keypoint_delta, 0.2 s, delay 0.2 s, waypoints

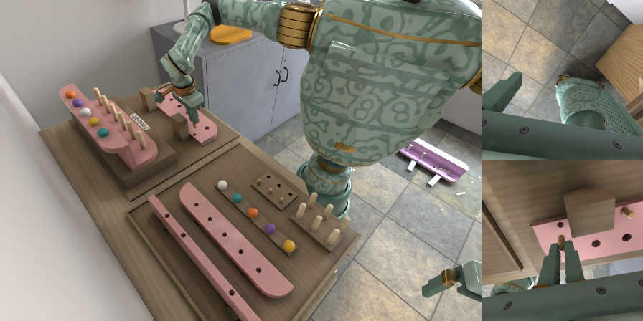R -136 542 686, 11 99 11, -69 0 72, 8. L 453 527 120, 0 100 0, -91 0 42, 110. Base. Camera 638, 3 74 68, 100 -5 0

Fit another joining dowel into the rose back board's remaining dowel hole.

R500520496494500504506500492 L500500501 B500500500
